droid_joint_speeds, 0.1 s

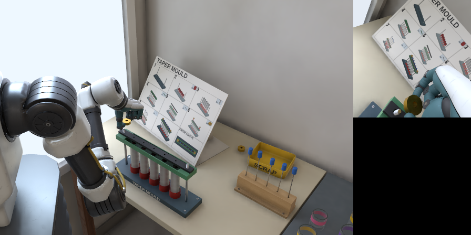R joints 5 14 121 -10 -96 38, 414 -343 978, 0 0 -100, 77 -64 0, 14, tips 17 26 106, 17 66 108, 6 45 63, -10 43 56, -22 42 52. Torso joints 431. Base. Camera -649 -319 1729, 81 -15 -56, -17 -98 1

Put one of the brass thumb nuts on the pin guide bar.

[-0.01, -0.11, 0.00, -0.10, 0.02, -0.05, 1.00, 0.000, 0.000, 0.000, 0.000, 0.000, 0.000, 0.000, 0.000, 0.000, 0.000, 0.000, 0.000, 0.000, 0.000, 0.000, 0.000, 0.000, 0.000, 0.00]
